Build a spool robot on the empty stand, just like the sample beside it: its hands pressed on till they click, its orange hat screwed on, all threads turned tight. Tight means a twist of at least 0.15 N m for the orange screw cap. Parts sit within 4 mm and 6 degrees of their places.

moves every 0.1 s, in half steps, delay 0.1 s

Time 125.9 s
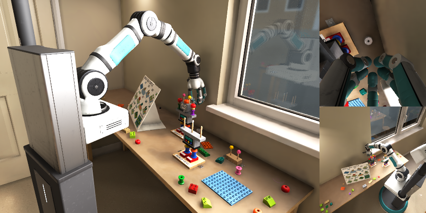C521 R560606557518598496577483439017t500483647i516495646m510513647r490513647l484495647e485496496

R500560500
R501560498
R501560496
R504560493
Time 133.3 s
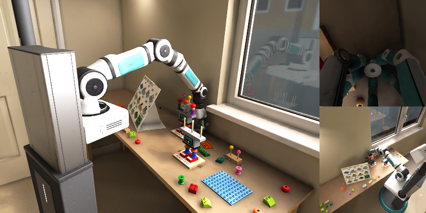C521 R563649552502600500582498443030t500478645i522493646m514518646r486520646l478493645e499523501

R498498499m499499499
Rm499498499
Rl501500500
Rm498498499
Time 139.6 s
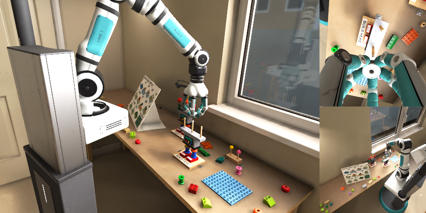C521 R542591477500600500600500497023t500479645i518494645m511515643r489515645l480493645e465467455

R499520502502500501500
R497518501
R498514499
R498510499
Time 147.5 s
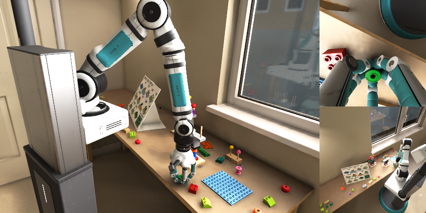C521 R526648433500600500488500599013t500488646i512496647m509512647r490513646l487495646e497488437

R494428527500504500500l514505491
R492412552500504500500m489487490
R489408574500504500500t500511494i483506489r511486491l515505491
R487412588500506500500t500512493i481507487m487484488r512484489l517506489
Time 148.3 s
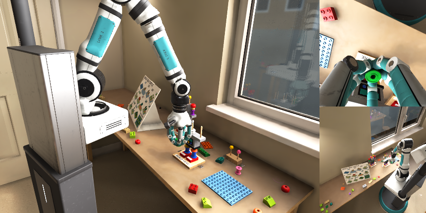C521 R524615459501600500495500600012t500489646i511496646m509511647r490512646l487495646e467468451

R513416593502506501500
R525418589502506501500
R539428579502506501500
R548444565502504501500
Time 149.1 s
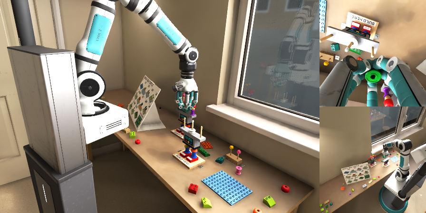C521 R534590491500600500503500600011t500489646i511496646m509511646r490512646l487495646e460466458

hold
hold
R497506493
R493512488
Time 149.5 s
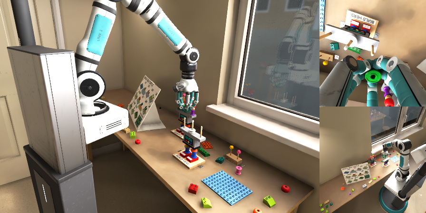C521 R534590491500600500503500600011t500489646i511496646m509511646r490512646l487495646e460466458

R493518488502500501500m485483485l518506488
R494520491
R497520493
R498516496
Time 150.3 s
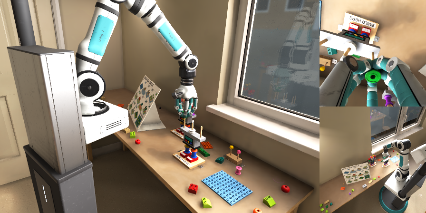C521 R533597489500600501503499600011t500489646i511496646m508511646r490512646l487495646e463467459

R498506499
Rt500514491r515482485
hold
hold
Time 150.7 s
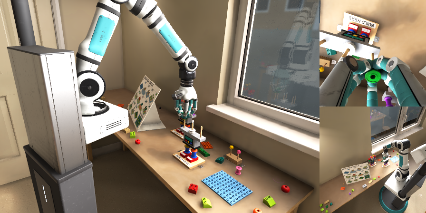C521 R533599489500600501503499600011t500489645i511496646m508511646r490512646l487495646e464467459

R499510497
R499524497
R499540497
R498550499
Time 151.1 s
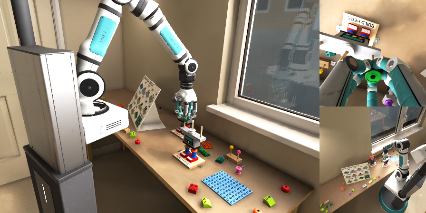C521 R533602489500600501503499600011t500489645i511496646m508511646r490512646l487495646e466468460

R498544499
R498526499i478507484m485483485r516482484l517506489
R499510497
R499502497
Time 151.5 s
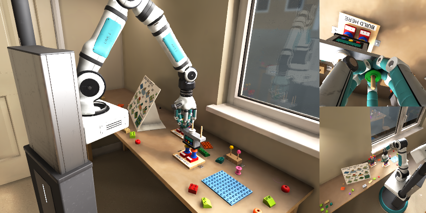C521 R533611489499600501503499600011t500489645i511496646m508511646r490512646l487495646e471471462

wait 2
Rt500507496i488504493m492491493r508490493l509503495
R498500499t500501500i499500500m500499500r500499500l501500500
Rt500499500i501500500m500501500r500501500l499500500
hold
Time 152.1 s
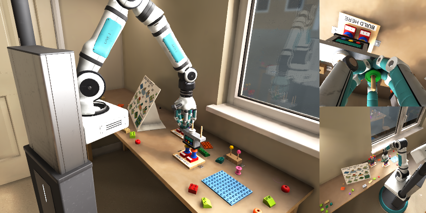C521 R533611489500600501503499600013t500488646i511495647m509512647r490513647l486495646e472471463

Rt500499499i500500499m500500499r500500499l500500499
Ri501500499m500501499r500500499l499500499
Rt500495499i505498499m503504499r497504499l496499499
Rt500489501i511497500m505507500r495508500l490497500
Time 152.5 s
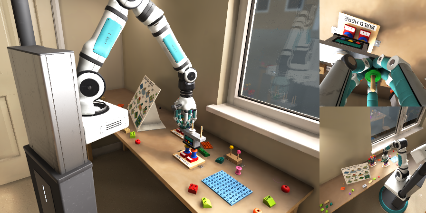C521 R533611489500600501503499600016t500486646i513495647m510513647r489514646l485495646e472471463

Rt500488501i513496500m506509500r494510500l489497501
Ri509498501m504506501r496506501l493498501
Rr499502500
R499494497m501501500
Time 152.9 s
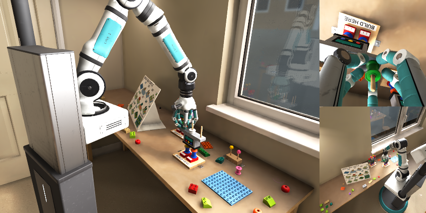C521 R533611489500600501503499600037t500475646i524492646m515521646r484523646l475492646e472471463

R499476497r501499500
R498454499
R500430500
R507418500
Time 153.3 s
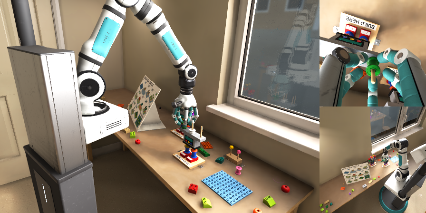C521 R533606489500600501503499600038t500473646i525492647m516522646r484522646l475492646e469469461

R528434502502502501500
R552466506503502502500
R577510515503502502500
R592548525503504502500
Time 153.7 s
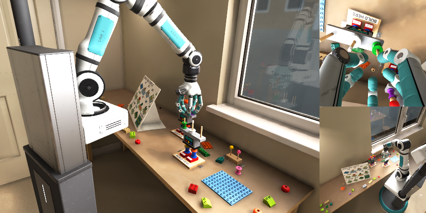C521 R539593490499600502504498600038t500473646i525492647m516522646r484522646l475492646e465468459

R588568544506504502500
R577574566506504502500
R558574579504504501500
R539572582504504501500
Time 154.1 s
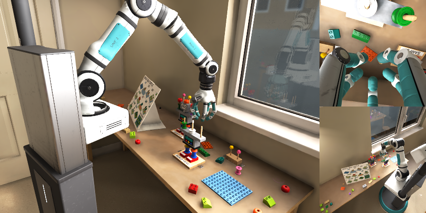C521 R558606500497600505507495600038t500473646i525492647m516522646r484522646l475492646e485480467

R522560560506504499500
R509548533
R504526512
hold
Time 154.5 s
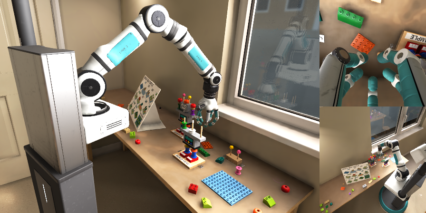C521 R564618512496600507509493599038t500473646i525492647m516522646r484522646l475492646e495492475

hold
hold
R497516508t500503500i496501500m498498500r501498500l503501500
R497536515t500501499i497501499m499498499r501498499l502501499
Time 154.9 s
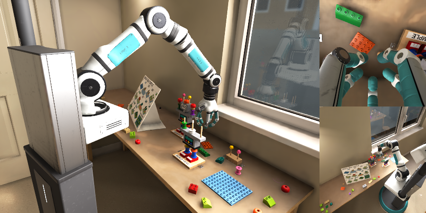C521 R565621513497600508509492599038t500473646i525492647m516522646r484522646l475492646e496493475

R497552522t500506497i490503495m494492496r505492496l509503496
R499558526500500500500t500502500i498501500m499499500r501499500l502500500
R498562525t500500501i498501500m499499500r501499500l501500500
R499560523t500505498i492503497m496494497r505494497l507502497
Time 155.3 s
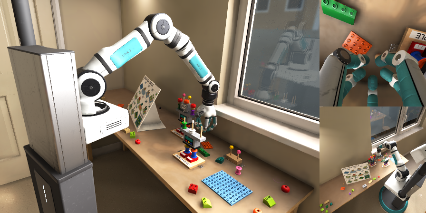C521 R564629517497600508509492599028t500477645i519494644m513518644r487518644l480494644e500500479

R497554522t500500501i501499501m500500501r500500501l499500501
R499542519t500503499i497501499m498497499r502498499l503501499
R499522509t500507497i491503495m495493496r505493496l509503496
R499506502t500499501i502500501m501501501r499501501l499500501
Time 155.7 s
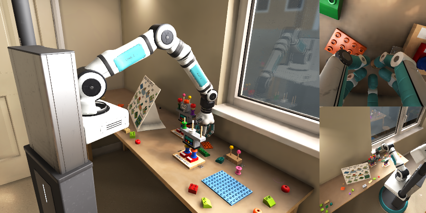C521 R564643522496600508509493599024t500479645i517495645m511516644r489516644l482494644e503509484

Ri506498503m503504503r497504503l495498503
hold
Ri505498502
R499506502
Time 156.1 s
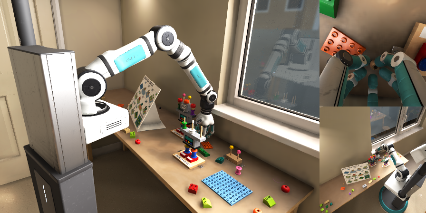C521 R564644523497600508509492599026t500479646i519494646m512517646r488517646l481493646e504509484

R497512505
R497516508l499500500
R500514507
R499512504
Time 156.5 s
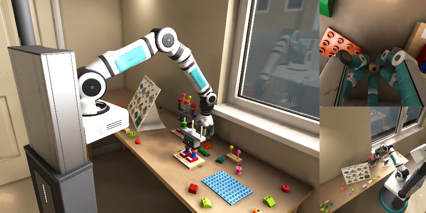C521 R564647524496600508509493599028t500478646i521493646m513518646r487518646l479493647e504511485

R497508501
R498504499
hold
hold
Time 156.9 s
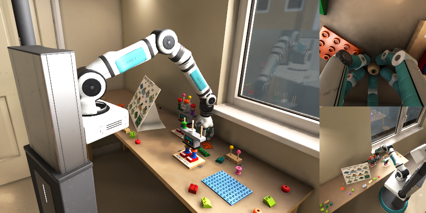C521 R564649525497600508509493599028t500478646i521493647m513518647r487518646l479493646e505513486

Rt500502500i497501500m498497500r502497500l503501500
Rt500504500i495501500m497496500r503496500l504501500
hold
Rt500504501i495502500m497496500r503496500l504501500
Rt500504501i495502500m497496500r503496500l504501500
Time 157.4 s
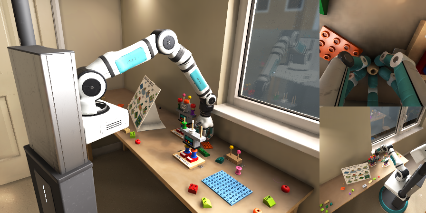C521 R564649525497600508509493599022t500481646i518494647m511515647r489516647l481494646e505513486

Rt500499500i495502500m500499500r500499500l504502500
Rt500502499i496501498m498497498r502497498l503501499
Rt500506496i491503494m494492494r506492494l508503495
Rt500510495i487505491m491488492r509488492l512504492
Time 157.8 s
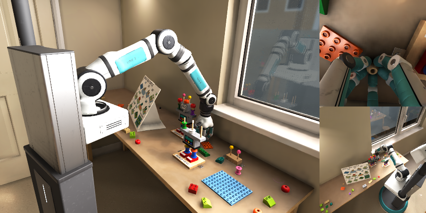C521 R564649525497600508509493599019t500482647i516495648m510514647r490514647l484494647e505513486

Rt500510495i485505491m491487492r509487492l514505492
Ri486505492m491488492
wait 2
R497482493
R497464486
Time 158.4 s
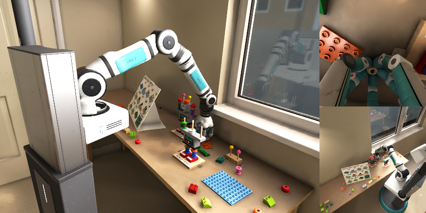C521 R564649525497600508509492599016t500484646i515495646m509513646r491513647l484495646e505513486

R499450480
R499444476
R499442476
R499444476
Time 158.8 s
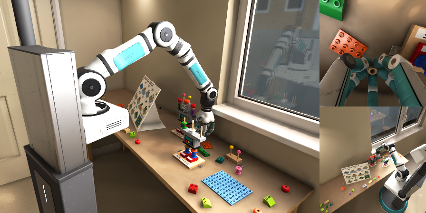C521 R564638521497600508510492599016t500484646i515495646m509513646r491513647l484495646e502505482

R498444477
R497440479
R492426480
R483412479500498500500
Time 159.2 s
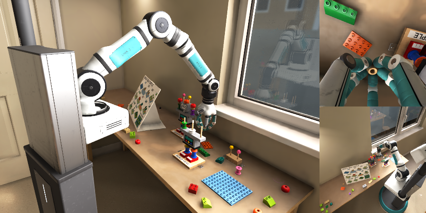C521 R564625516497600508509492599016t500484646i515495646m509513646r491513647l484495646e498497478

R463406468500496500500
R443408452499496502500
R429418441499496502500
R422428436500494500500
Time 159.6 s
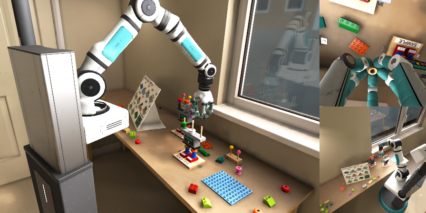C521 R557608510497600508507492599016t500484646i515495646m509513646r491513647l484495646e486482471

R419440434
R422450436499496502500
R441464448
R460478466
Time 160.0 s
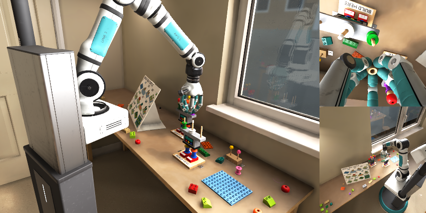C521 R540594496497600508504492600016t500484646i515495646m509513646r491513647l484495646e467469460

R481490482
hold
R499500497
hold
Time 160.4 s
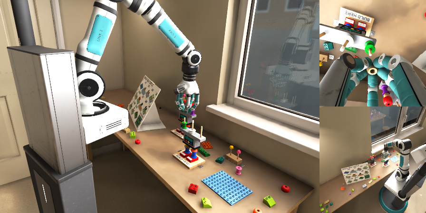C521 R534591491496600508504492600016t500484646i515495646m509513646r491513647l484495646e462466457

hold
hold
R498504496
R496510492498498499500
R494516491
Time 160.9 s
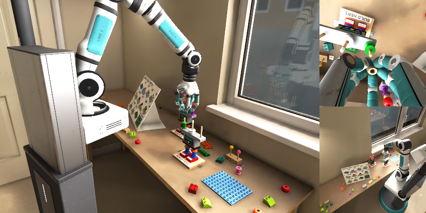C521 R534592491496600507503493600016t500484646i515495646m509513646r491513647l484495646e462466457

R494520491498500499500
R496520492
R498514496
R498510499
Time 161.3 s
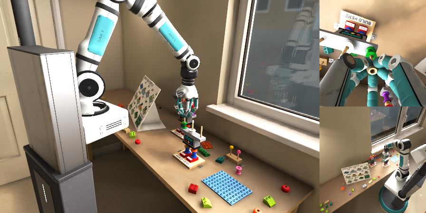C521 R533596489497600506503494600016t500484646i515495646m509513646r491513647l484495646e463467458

R498510499
R498510499
R498508499
R498504499
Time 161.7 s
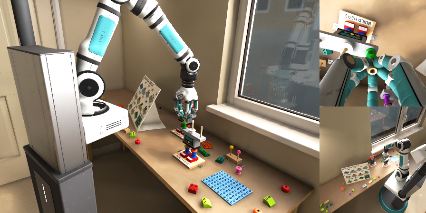C521 R533599489497600506503494600016t500484646i515495646m509513646r491513647l484495646e465468458

hold
R499500497
hold
hold
hold
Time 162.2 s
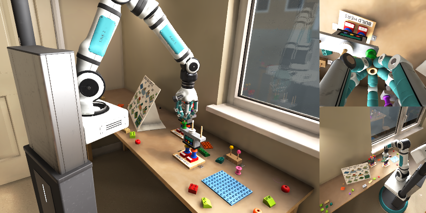C521 R533600489497600506503494600016t500484646i515495646m509513646r491513647l484495646e465468459

R498508499
R498518499
R500520500
R498516499i487504492r508487491l514505491
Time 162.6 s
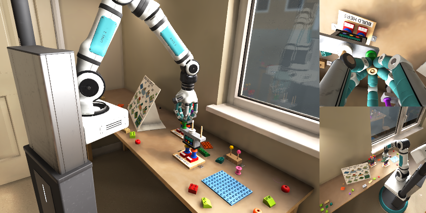C521 R533602489497600506503494600016t500484646i515495646m509513646r491513647l484495646e467468459

R499510497
hold
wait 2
Rt500505497i493502496m496494496r504494496l507503496
R498500499t500501500i499500500m500499500r500499500l500500501
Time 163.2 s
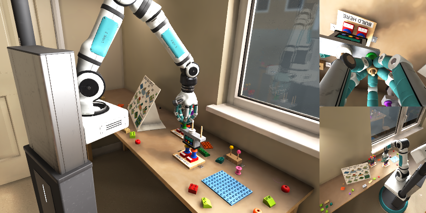C521 R533604489497600506503494600016t500484646i515495646m509512646r491513646l485495646e468469460

Rt500499500i501500500m500501500r500501500l499500500
Rm500501500
Rt500499499i501500499m500501499r500500499l500500499
Rm501501499r499500499l499500499
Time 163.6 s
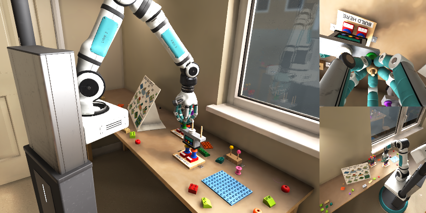C521 R533604489497600506503494600019t500482647i516494647m510514647r490515647l483494646e468469460

Rt500495500i505498500m503504500r497504500l495498500
Rt500494500i506498500m504505500r495506500l493498500
Rr496505500l495499500
Rr498502500l498500500
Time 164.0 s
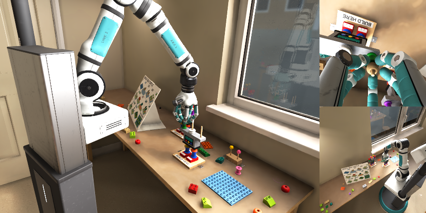C521 R533604489497600506503494600027t500478646i520493646m512517646r488517646l479493646e469469460

R498486499t500497500i503499500m502503500r499502500l498499500
R498466499t500494500i506499500m503505500r497504500l495498500
R490450508499498497500t500491500i509498500m505507500r495507500l492497500
R471446522t500490500i510497500m506508500r494508500l490497500
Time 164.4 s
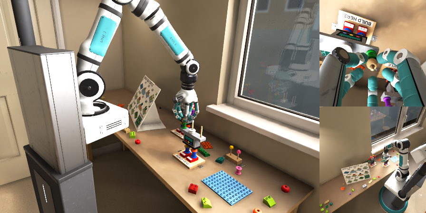C521 R533600490497600506503494600038t500472646i525492646m516522646r484522646l475492646e466468459

R448462542500496500500
R425492565500492500500
R413520579498490499500
R411536580498490499500
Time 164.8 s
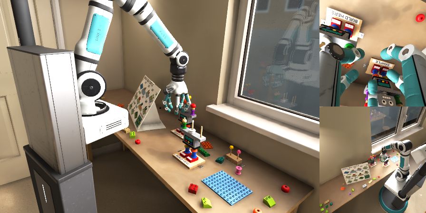C521 R520595501498600505498495600055t500464646i534489646m521528646r479528646l466489646e456465459

R412544578500490500500
R413546576500488500500
R411548575500488500500
R410548577500488500500
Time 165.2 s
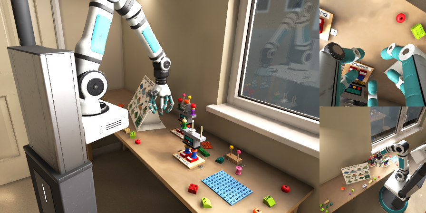C521 R503603516499600503491496600056t500464646i534489646m521529646r479529646l466489646e454466466

R412548578500488500500
R413548579500488500500
R412548578502490501500
R413548576502490501500
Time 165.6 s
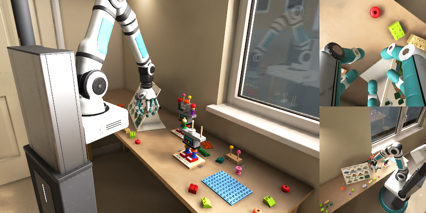C521 R481615536500600502481498598056t500464646i534489646m521529646r479529646l466489646e453470479

R414546575500490500500
R417544574500492500500
R429538563502494501500
R448528545502496501500
